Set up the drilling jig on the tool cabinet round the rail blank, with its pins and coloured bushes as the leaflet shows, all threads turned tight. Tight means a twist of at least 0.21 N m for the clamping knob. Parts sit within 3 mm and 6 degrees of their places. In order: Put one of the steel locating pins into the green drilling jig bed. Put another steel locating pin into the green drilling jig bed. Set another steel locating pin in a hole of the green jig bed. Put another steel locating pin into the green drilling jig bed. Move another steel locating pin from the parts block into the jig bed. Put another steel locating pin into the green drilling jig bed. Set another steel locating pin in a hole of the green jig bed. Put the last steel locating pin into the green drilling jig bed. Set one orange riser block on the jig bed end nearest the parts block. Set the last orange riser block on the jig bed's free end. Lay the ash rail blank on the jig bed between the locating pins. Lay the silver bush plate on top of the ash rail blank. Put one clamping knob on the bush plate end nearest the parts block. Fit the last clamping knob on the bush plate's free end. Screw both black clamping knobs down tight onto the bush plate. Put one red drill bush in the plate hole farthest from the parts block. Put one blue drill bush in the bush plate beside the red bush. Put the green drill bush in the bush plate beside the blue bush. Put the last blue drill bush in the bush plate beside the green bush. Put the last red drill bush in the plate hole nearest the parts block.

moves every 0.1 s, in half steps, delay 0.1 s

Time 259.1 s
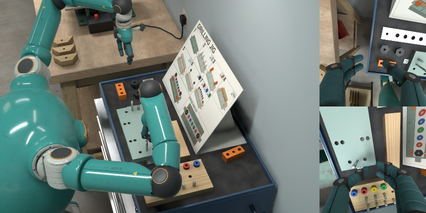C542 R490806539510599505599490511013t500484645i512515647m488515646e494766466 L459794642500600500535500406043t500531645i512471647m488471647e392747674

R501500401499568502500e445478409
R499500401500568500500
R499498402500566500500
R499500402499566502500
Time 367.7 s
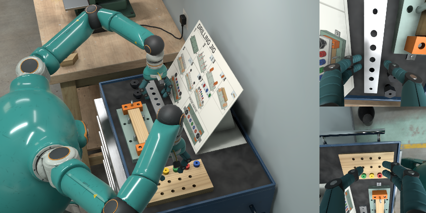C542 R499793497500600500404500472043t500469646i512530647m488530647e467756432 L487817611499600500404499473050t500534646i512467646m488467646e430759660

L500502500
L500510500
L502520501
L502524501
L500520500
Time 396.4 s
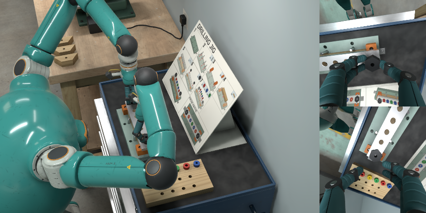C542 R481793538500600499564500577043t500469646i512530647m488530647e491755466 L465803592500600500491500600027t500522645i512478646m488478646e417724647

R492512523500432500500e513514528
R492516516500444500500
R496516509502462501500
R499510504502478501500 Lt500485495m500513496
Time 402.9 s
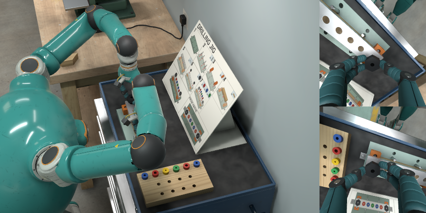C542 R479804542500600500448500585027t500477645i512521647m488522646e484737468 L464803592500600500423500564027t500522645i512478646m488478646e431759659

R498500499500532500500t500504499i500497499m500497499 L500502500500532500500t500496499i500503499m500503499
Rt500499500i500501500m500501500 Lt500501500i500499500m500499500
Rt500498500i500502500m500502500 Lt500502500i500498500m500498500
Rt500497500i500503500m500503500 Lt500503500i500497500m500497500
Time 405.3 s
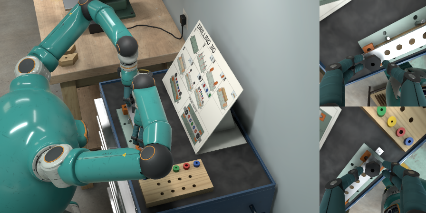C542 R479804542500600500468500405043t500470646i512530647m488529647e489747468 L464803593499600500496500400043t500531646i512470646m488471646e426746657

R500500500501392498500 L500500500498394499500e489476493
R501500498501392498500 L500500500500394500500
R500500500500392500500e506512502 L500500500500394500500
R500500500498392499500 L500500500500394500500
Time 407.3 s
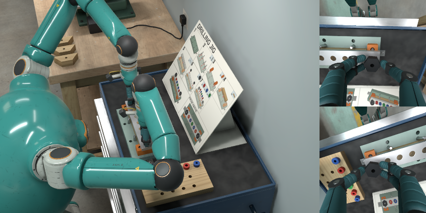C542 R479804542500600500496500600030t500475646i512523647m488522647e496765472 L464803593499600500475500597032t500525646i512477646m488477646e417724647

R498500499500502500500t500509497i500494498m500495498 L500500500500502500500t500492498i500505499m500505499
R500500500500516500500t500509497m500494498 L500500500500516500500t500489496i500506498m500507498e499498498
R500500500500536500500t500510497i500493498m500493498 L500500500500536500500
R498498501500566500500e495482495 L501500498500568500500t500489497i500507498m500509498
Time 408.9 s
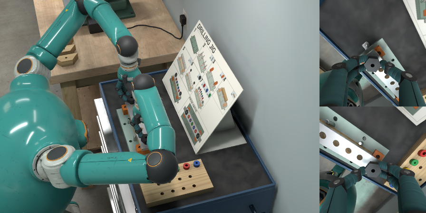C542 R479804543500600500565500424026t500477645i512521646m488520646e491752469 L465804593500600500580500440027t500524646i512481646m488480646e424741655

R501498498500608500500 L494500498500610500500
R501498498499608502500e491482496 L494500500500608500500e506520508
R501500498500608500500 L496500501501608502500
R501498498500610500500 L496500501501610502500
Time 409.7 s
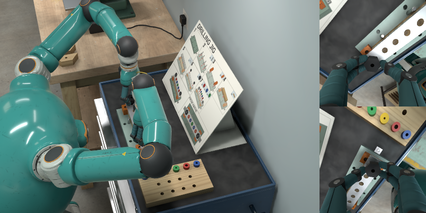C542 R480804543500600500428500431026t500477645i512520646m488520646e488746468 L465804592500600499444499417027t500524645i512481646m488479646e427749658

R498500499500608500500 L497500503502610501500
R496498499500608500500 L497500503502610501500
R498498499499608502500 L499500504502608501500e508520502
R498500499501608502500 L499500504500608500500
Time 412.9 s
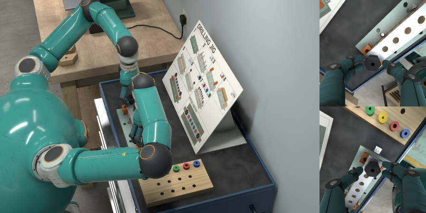C542 R479804543500600500441500419043t500469646i512529646m488529646e488746468 L464804593499600500460500408043t500531646i512470646m488471646e428749658

R500500500501392498500e506512502 L500498500500392500500e489474495
R501502498499392498500 L500500500498392499500
R500500500501392498500 L500500500498392499500
R500500500500392500500 L500500500500392500500e490474491
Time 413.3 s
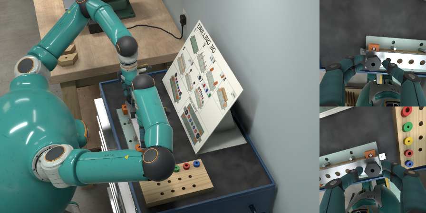C542 R479804542500600500517500401043t500469646i512529646m488529646e490749468 L464804592500600500539500408043t500531646i512470646m488471646e425744657

R500500500498392499500e507514504 L500500500500392500500
R500500500500392500500 L500500500500392500500
R500500500500392500500 L500500500500392500500
R500500500501392498500e506514502 L500500500500392500500e490476491
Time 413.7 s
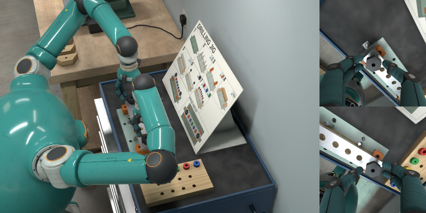C542 R479804542500600500583500444043t500469646i512529646m488529646e492753469 L464804593500600500593500464043t500531646i512470646m488471646e423739655

R500500500501392498500 L500500500500392500500
R500500500501392498500 L498498499500392500500
R500502500500392500500 L500500500500392500500e489474487
R500500500498392499500e507516504 L500500500500392500500
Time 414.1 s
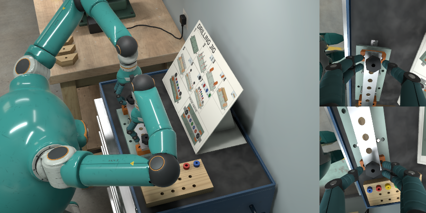C542 R479804543500600500595500531043t500469646i512529646m488529646e494759470 L464804593499600500586501551043t500531646i512470646m488471646e421733652

R500500500498392499500 L501500498500392500500
R500500500501392498500 L500500500500392500500
R500500500500392500500e505518503 L500500500500392500500e488472484
R501500498500396500500t500505499i500496500m500497500 L500500500498396499500t500495500i500504500m500504500
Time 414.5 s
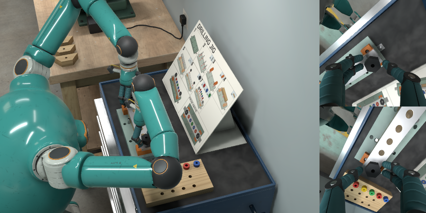C542 R479804543500600500553500585043t500469646i512529646m488529646e495762471 L464804593499600500532500595043t500531646i512470646m488471646e419729650

R500500500500414500500t500505499m500496500 L500498500500414500500t500494500i500510500m500505500
R500502500500438500500t500505500i500496500m500496500 L500500500500438500500t500494500i500504500
R500500500501466498500t500504500i500496500m500496500 L500500500500468500500t500494500i500504500m500505500
R500500500t500504500i500496500m500496500 L498500499500488500500i500503500m500505500
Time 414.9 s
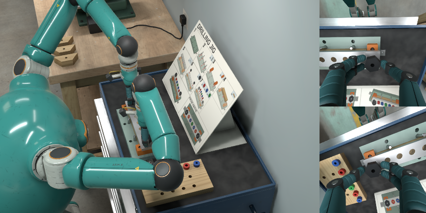C542 R479804542500600500499500600034t500474645i512525646m488525646e496765472 L464804592500600500476500597032t500525646i512476646m488475646e417725647

R500500500500498500500t500499500i500496500m500496500 Lt500497499i500501500m500501500
R500500500500502500500t500501500i500501500m500501500 L500500500500502500500t500492497i500504499m500504499
R499500502500516500500t500505499i500498500m500498500 L500502500500516500500t500487495i500508497m500508497
R500500500500536500500t500509498i500495499m500496499e496486499 L500500500500536500500t500485494i500510496m500511496
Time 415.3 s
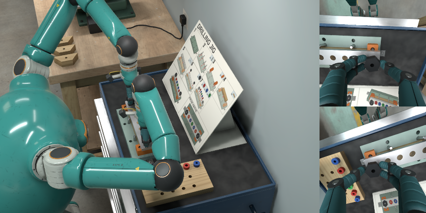C542 R479804542500600500501500600031t500475645i512523646m488523646e496765472 L464804593500600500478500598028t500523645i512478646m488477646e417725647

R500500500500566500500t500508498i500496499 L498500499500566500500t500488496i500508498m500509498e506514510
R500498500500592500500 L499500498500594500500t500486495i500510497m500510497
R500500500499606502500t500508498i500496499m500495499 L499500498500606500500t500487496i500509498m500509498
R500500500501608502500t500509497i500494498m500494498 L498500499500608500500t500485495m500510497
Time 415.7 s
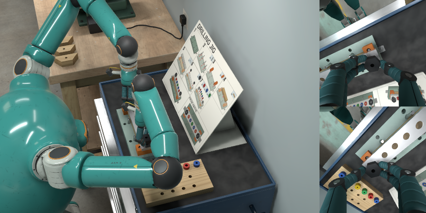C542 R479804542500600500559500581028t500477645i512521646m488522646e495762471 L465804593500600500539500592027t500523645i512479646m488478646e419729650

R500498500500608500500t500511496i500493498m500493498e491478494 L498500499500608500500i500510497e510522511
R500500500500610500500t500512496i500492498m500492498 L498500499502610501500
R502500501500610500500t500513495i500491497m500491497 L496500499502610501500
R502498501500608500500e491476494 L496500499500610500500
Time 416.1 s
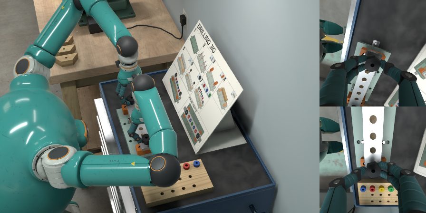C542 R479804543500600500597500523027t500477645i512521646m488521646e494758470 L465804593500600500589500545027t500523645i512480646m488478646e421733652

R501498498500608500500t500515495i500490497m500490497 L496500499499608502500
R501498498500608500500 L496500499502608501500
R501498498499608502500 L496500499502610501500e508520508
R501498498500610500500 L496500499500610500500
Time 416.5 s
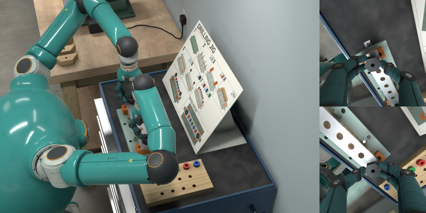C542 R479804543500600500579500438026t500477645i512520646m488521646e492754469 L465804592500600500590500457027t500523645i512480646m488479646e423739655

R499498498500610500500e489478493 L496500501499608502500
R499498498500608500500 L496500501501608502500
R499498498500608500500 L496500501502610501500e509520504
R499498498499608502500 L496500501500610500500
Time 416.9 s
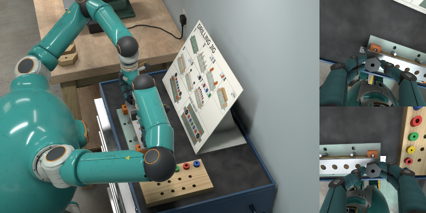C542 R480804543500600500509500400026t500477645i512520646m488520646e490750468 L465804592500600500532500405027t500523645i512480646m488479646e426745657

R498500499499608502500 L496500501500610500500
R498498499500610500500e490480497 L498500501502610501500e509520504
R498498499500610500500 L498500501502608501500
R498498499500608500500 L498500501502608501500
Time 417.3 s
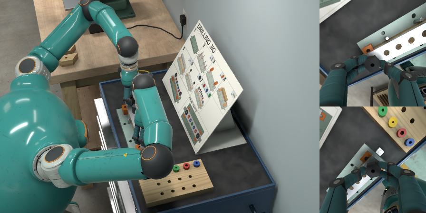C542 R480804543500600500434500425026t500477645i512520646m488521646e488746468 L465804592500600500454500411027t500523645i512480646m488479646e428749658

R498498499499608502500e488478497 L497500503500608500500
R498498499501608502500 L497500503500610500500e505518503
R496498501502608501500 L498500501502610501500
R498500501500608500500 L499500502502608501500
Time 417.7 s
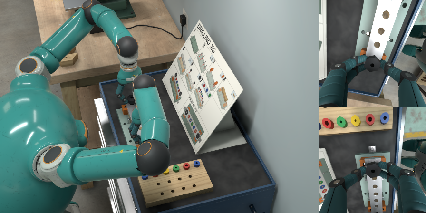C542 R480804542500600500401500485026t500477645i512520646m488521646e487743467 L464804592500600500407500463027t500523645i512479646m488479646e429753658

R498500501499608502500 L499500502500608500500t500487496i500508498m500508498
R498498501499608502500 L499500502500608500500t500489496i500506498m500506498e506516502
R498498501499610502500 L499500502500608500500
R498500501500606500500e487478503 L499500502500604500500i500507498
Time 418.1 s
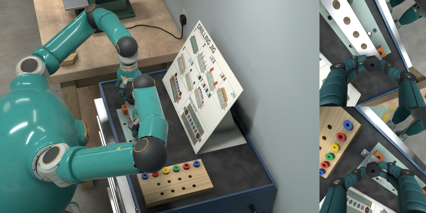C542 R480804542500600500427500569026t500477645i512520646m488520646e484739468 L464804592499600500413500550027t500523645i512479646m488478646e431758659

R498500501500586500500 L500500500500586500500
R498498501502562501500t500512496i500493498m500493498 L500500500500562500500t500492498i500506499m500505499
R499498502501532502500t500504499i500498500m500498500 L500500500500534500500t500497500i500502500m500502500
Rt500499500i500501500m500501500 Lt500501500i500499500m500499500
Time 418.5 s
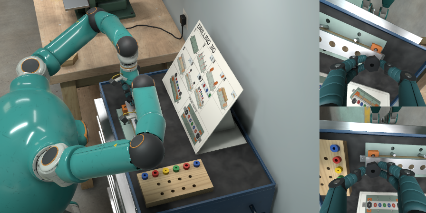C542 R479804542500600500467500594027t500477645i512520646m488521646e483736468 L464804593500600499446500584028t500523646i512478646m488477646e432762659

R499500502500500500500t500498500i500502500m500502500 Lt500502500i500498500m500498500
R499500502t500497500i500503500m500503500 Lt500503500i500497500m500497500
Rt500497500i500504500m500504500 Lt500504500i500496500m500496500
Rt500495500i500506500m500506500 Lt500505500i500495500m500494500
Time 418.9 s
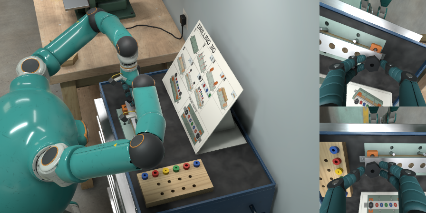C542 R479804542500600500467500594034t500473646i512523646m488524646e483736468 L464804593500600500447500585035t500526646i512475646m488474646e432762659

Ri500506500m500505500 Li500496500m500496500
Rt500498500 Li500497500
R500500500500498500500m500502500 L500500500500498500500t500501500
R500500500500484500500 L500500500500484500500
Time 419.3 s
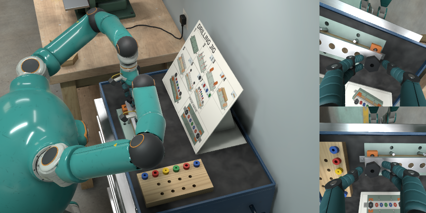C542 R479804543500600500467500594042t500469646i512529646m488529646e483736468 L464804593499600500446500584042t500530646i512471646m488471646e432762659

R500500500500466500500 L500500500500466500500
R500500500500436500500 L500500500500434500500e494482498
R500500500501408498500 L500500500500406500500
R501500498501394498500 L500498500500396500500
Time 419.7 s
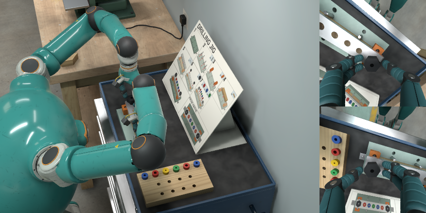C542 R479804543500600500436500577043t500469646i512529646m488529646e484738468 L464804593500600500420500560043t500530646i512471646m488470646e432760659

R501500498501392498500e508514500 L500500500500394500500e492476498
R500500500499392498500 L500500500500392500500
R500500500499392498500 L500500500500392500500
R500502500500392500500e508516500 L500502500500392500500e492476498
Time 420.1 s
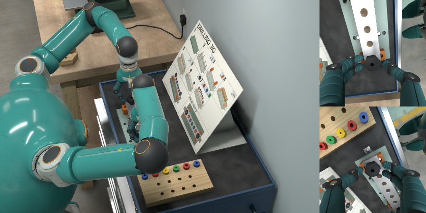C542 R479804542500600500400500497043t500469646i512529646m488529646e486743468 L464804592499600500403499475043t500530646i512471646m488470646e430755658

R500500500500392500500 L500498500500392500500
R500500500500392500500 L500498500499392498500
R500500500501392498500 L500500500499392498500e491480496
R500500500501392498500e506514500 L500500500500392500500
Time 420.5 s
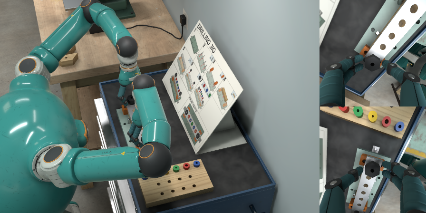C542 R479804543500600500433500426043t500469646i512529646m488529646e488746468 L464804593500600500451500413043t500530646i512471646m488470646e427750658

R501500498501392498500 L500498500500392500500
R500498500500392500500 L500498500500392500500
R500502500498392499500e507516504 L500502500500392500500e491476496
R500500500499392498500 L500500500500392500500
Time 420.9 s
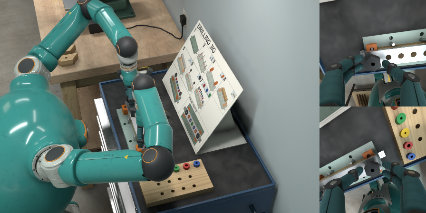C542 R479804542500600500507500400043t500469646i512529646m488529646e490750468 L464804593499600500529500404043t500530646i512471646m488470646e426745657

R500500500501392498500 L500498500498392499500
R500500500500392500500e508516502 L500500500498392499500e490476491
R500500500500392500500 L500500500500392500500
R500500500500392500500 L500500500500392500500
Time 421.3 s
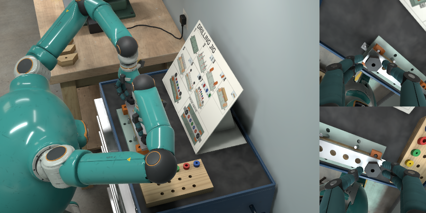C542 R479804543500600500576500436043t500469646i512529646m488529646e492753469 L464804593500600500589500455043t500530646i512471646m488470646e423740655

R500502500501392498500e507518504 L500500500500392500500
R500500500501392498500 L500500500500392500500e488474491
R500500500500392500500 L500500500500392500500
R500500500500392500500 L501500498500392500500
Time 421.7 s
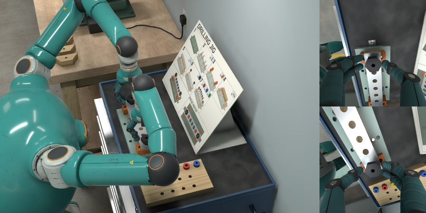C542 R479804543500600500599500510043t500469646i512529646m488529646e493757469 L464804593500600500594500533043t500530646i512471646m488470646e421735653

R500500500500392500500e507516504 L500500500500392500500e489474487
R500500500499390498500 L500500500500392500500
R500500500501392498500 L498498499500392500500
R500500500500392500500e505518503 L500500500500392500500e488472482
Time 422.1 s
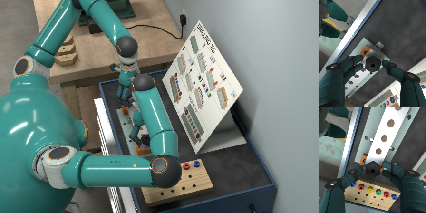C542 R479804543500600500561500579043t500469646i512529646m488529646e495762471 L464804592499600500542500591043t500530646i512471646m488470646e419730650

R500500500500396500500t500504500i500496500m500496500 L500500500500396500500t500495500i500504500m500504500
R501500498499414498500t500505500 L500500500500416500500i500505500m500505500
R500500500501438498500t500505500i500496500m500496500 L500500500500440500500t500494500i500505500
R500500500500466500500t500505500i500496500m500496500 L500498500498466499500t500494500i500505500m500505500
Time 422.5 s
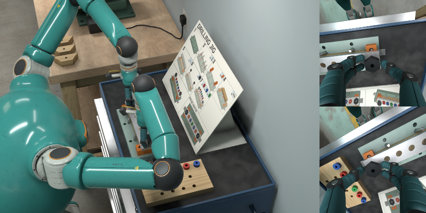C542 R479804542500600500507500600036t500473646i512526646m488526646e496764472 L464804592499600500485500599035t500526646i512474646m488474646e418726647

Rt500505500i500496500m500496500 L500500500i500505500m500505500
Ri500496500m500496500 L500500500500498500500t500499500i500501500m500501500
R500500500500502500500t500503499i500499500m500499500 L500500500502502501500t500494498i500504499m500503499
R500500500500516500500t500508497i500495498m500494498 L500500500500516500500t500488495i500508497m500508497
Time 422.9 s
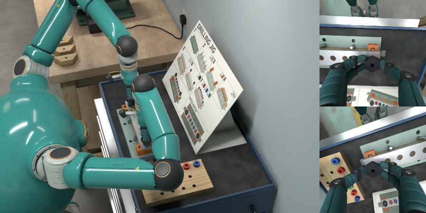C542 R479804542500600500497500600030t500477646i512524647m488524647e496765472 L464804592499600500475500597030t500523646i512477647m488476647e417725647

R500500500500536500500t500514495i500490497m500490497 L500500500500536500500t500484494i500511497m500511497
R500500500500566500500t500515495i500489497m500489497e495484495 L500500500500566500500
R500500500500592500500t500515495i500489497m500489497 L501500498500594500500t500485495m500511497e509518513
R500500500499606502500t500513496i500491498m500491498 L501500498500606500500
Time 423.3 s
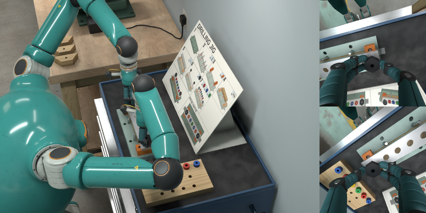C542 R479804542500600500533500594027t500478645i512522646m488523646e496764471 L464804593499600500511500599026t500522645i512480646m488478646e418727648

R500500500501608502500t500510497i500493498m500492498 L501500498500608500500
R500500500502608501500e492478492 L501500498500608500500
R500500500500608500500 L499500498500610500500e509524513
R500500500499610502500m500493498 L499500498500610500500
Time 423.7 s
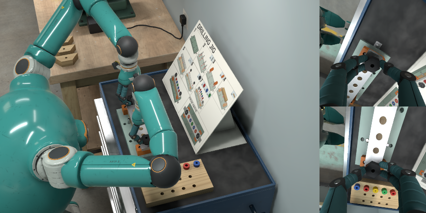C542 R479804542500600500594500533028t500478645i512522646m488523646e494758470 L465804593500600500585500553026t500522645i512480646m488478646e421734653

R500500500499610502500 L499500498500610500500
R500500500500608500500 L497500497500608500500
R500500500500608500500e491478496 L497500497500608500500e511520505
R500500500500608500500 L497500497502610501500
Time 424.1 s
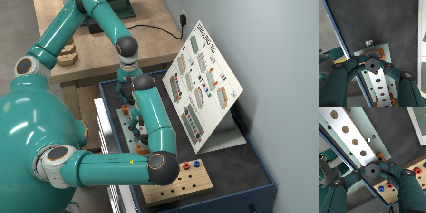C542 R479804543500600500593500464028t500478645i512522646m488523646e493756469 L465804593500600500599500486026t500522645i512480646m488478646e423738655

R500500500500610500500 L495500497502610501500
R501500498500610500500 L494500498499610502500e509520504
R501500498502608501500e490482491 L494500498499610502500
R498500499502608501500t500513496i500492498m500492498 L494500498502610501500
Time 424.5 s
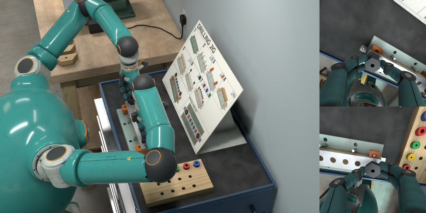C542 R479804543500600500529500404028t500477645i512522646m488523646e490751468 L465804593500600499550499413026t500522645i512480646m488478646e425743656

R498500499499608502500t500514495i500491498m500491498 L494500500502610501500
R500500500499608502500t500516494i500490497m500489497e492482500 L494500500501608502500
R498500499500608500500t500511496i500494498m500493498 L493500502501608502500
R498500499500610500500t500512496i500492498m500492498 L493500502502610501500
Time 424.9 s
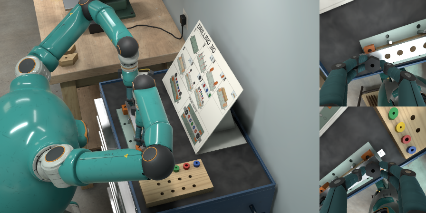C542 R479804543500600500451500413027t500478645i512522646m488522646e489747468 L465804592500600500472500404026t500522645i512480646m488478646e427749657

R498500499499610502500t500511496i500494498m500493498e490482497 L495500503502610501500e503522505
R498500499499608502500t500513496i500493498m500492498 L495500503501608502500
R498500499500608500500t500512496 L495500505502608501500
R498500499500608500500t500513495i500492498m500491498e490482499 L497502505502610501500e505520505
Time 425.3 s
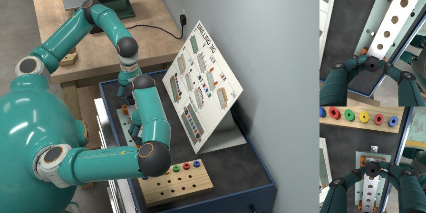C542 R480804542500600500403500476027t500478645i512522646m488522646e487744468 L465804592500600500411500454026t500522645i512480646m488478646e429754658

R498500499499608502500t500515495i500491498m500490497 L497502505502610501500
R498500499499608502500i500490497 L498500506502608501500
R498500501499608502500e490480499 L499500504502608501500e508520502
R498500501499608502500 L501500504502608501500
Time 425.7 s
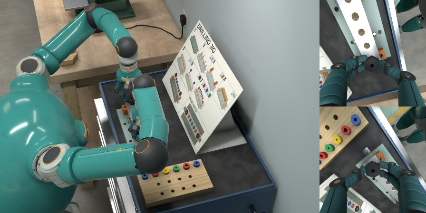C542 R480804542500600500410500544027t500478645i512522646m488522646e486741468 L464804592500600500403500523026t500521645i512480646m488478646e431757659

R498500501500604500500 L501502504500606500500
R498500501500586500500 L501500502500588500500
R498500501500562500500t500512496i500493498m500492498 L501500502502562501500t500490496i500506498m500508498e504508499
R498500501502534501500t500504499i500498500m500497500 L502500501502532501500t500497499i500502499m500503499
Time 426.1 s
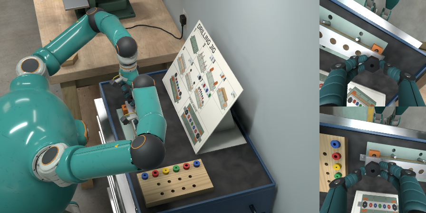C542 R480804542500600500463501593027t500478645i512522646m488522646e483737468 L464804592500600500443500582026t500521645i512480646m488478646e432762659

Rt500499500i500501500m500501500 Lt500501500i500499500m500499500
Rt500498500i500502500m500502500 L501500502500502500500t500502500i500498500m500498500
Rt500497500i500503500m500503500 Lt500503500i500496500m500497500
Rt500496500i500504500m500504500 Lt500504500i500495500m500496500
